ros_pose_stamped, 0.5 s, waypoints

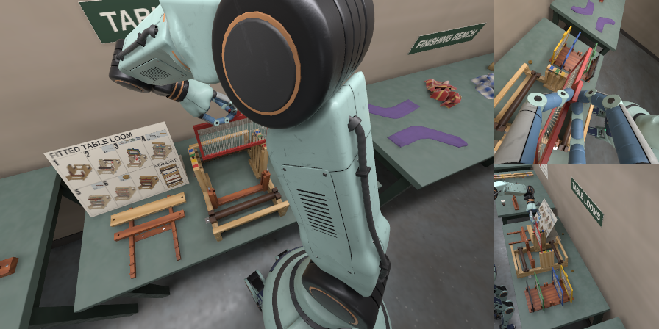R 437 -16 425, -12 -74 -66, -99 17 0, 3, tips 0 -13 146, 6 5 144, -6 5 144. Base. Head -31 54. Camera 35 173 778, 50 -30 -81, -52 -86 0
pose: {position: {x: 0.4367, y: -0.0156, z: 0.4249}, orientation: {x: 0.588, y: -0.696, z: 0.268, w: 0.314}}
gripper: {position: 0.0025}
thumb: {thumb_x: 0.0000, thumb_y: -0.0129, thumb_z: 0.1457}
index: {index_x: 0.0056, index_y: 0.0049, index_z: 0.1435}
middle: {middle_x: -0.0057, middle_y: 0.0047, middle_z: 0.1438}
base: {forward: 0.0000, left: 0.0000, turn_left: 0.000}
head: {pan: -0.545, tilt: 0.946}

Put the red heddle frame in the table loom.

pose: {position: {x: 0.4412, y: 0.0040, z: 0.4204}, orientation: {x: 0.587, y: -0.697, z: 0.267, w: 0.314}}
gripper: {position: 0.0133}
thumb: {thumb_x: 0.0000, thumb_y: 0.0126, thumb_z: 0.1292}
index: {index_x: -0.0053, index_y: -0.0141, index_z: 0.1315}
middle: {middle_x: 0.0053, middle_y: -0.0153, middle_z: 0.1308}
base: {forward: 0.0000, left: 0.0003, turn_left: 0.000}
